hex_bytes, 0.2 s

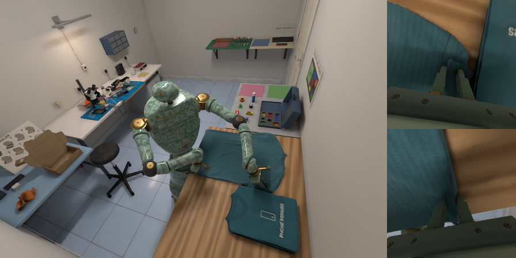R -128 1068 727, -13 99 7, -37 1 -93, 25. L 290 1057 589, 44 88 -16, -36 1 -93, 22. Base. Camera 1884, -9 67 74, 99 14 0

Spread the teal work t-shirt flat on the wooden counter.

7F97E7801800800800CD18007E27FB800800800D4C800800800
